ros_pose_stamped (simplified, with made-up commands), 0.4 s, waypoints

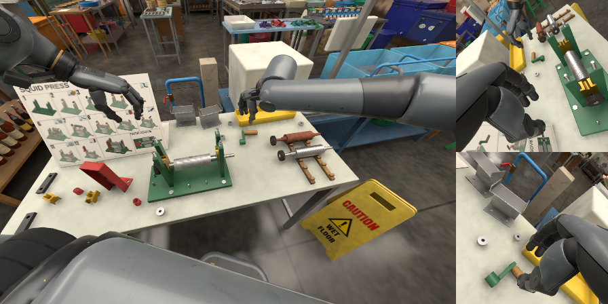R 620 67 943, 0 0 -100, 80 60 0, 40, tips 17 19 124, 26 75 125, 6 76 125, -15 76 121. L 401 390 1040, 0 0 -100, -64 77 0, 32, tips 16 -22 123, 26 -71 125, 6 -71 125, -15 -71 121. Base. Head 14 50. Camera 124 19 1309, 62 16 -77, 25 -97 0
right_pose: {position: {x: 0.6196, y: 0.0672, z: 0.9426}, orientation: {x: -0.446, y: -0.895, z: -0.001, w: 0.002}}
right_gripper: {position: 0.0403}
right_thumb: {thumb_x: 0.0166, thumb_y: 0.0186, thumb_z: 0.1238}
right_index: {index_x: 0.0261, index_y: 0.0751, index_z: 0.1247}
right_middle: {middle_x: 0.0056, middle_y: 0.0757, middle_z: 0.1246}
right_ring: {ring_x: -0.0152, ring_y: 0.0759, ring_z: 0.1209}
left_pose: {position: {x: 0.4014, y: 0.3897, z: 1.0401}, orientation: {x: 0.339, y: -0.941, z: 0.000, w: 0.001}}
left_gripper: {position: 0.0324}
left_thumb: {thumb_x: 0.0163, thumb_y: -0.0224, thumb_z: 0.1234}
left_index: {index_x: 0.0257, index_y: -0.0715, index_z: 0.1251}
left_middle: {middle_x: 0.0056, middle_y: -0.0711, middle_z: 0.1246}
left_ring: {ring_x: -0.0148, ring_y: -0.0713, ring_z: 0.1214}
base: {forward: 0.0000, left: 0.0000, turn_left: 0.000}
head: {pan: 0.250, tilt: 0.875}

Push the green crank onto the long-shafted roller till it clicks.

right_pose: {position: {x: 0.6645, y: 0.0538, z: 0.8984}, orientation: {x: -0.594, y: -0.804, z: 0.003, w: 0.001}}
right_gripper: {position: 0.0405}
right_thumb: {thumb_x: 0.0167, thumb_y: 0.0183, thumb_z: 0.1239}
right_index: {index_x: 0.0257, index_y: 0.0752, index_z: 0.1246}
right_ring: {ring_x: -0.0147, ring_y: 0.0760, ring_z: 0.1208}
left_pose: {position: {x: 0.4015, y: 0.3898, z: 1.0400}, orientation: {x: 0.339, y: -0.941, z: 0.000, w: 0.001}}
left_gripper: {position: 0.0334}
left_thumb: {thumb_x: 0.0163, thumb_y: -0.0225, thumb_z: 0.1234}
left_index: {index_x: 0.0261, index_y: -0.0721, index_z: 0.1251}
left_middle: {middle_x: 0.0056, middle_y: -0.0712, middle_z: 0.1246}
left_ring: {ring_x: -0.0148, ring_y: -0.0714, ring_z: 0.1214}
